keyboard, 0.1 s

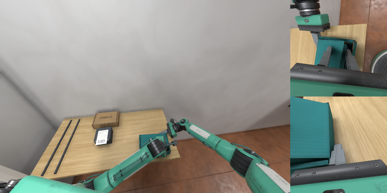R 129 762 445, -84 54 -5, -6 0 100, 0. L 134 690 321, 39 80 45, 6 47 -88, 37. Base. Head 10 39. Camera 797, 0 63 78, 100 0 0

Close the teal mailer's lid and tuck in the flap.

L> f1 z14
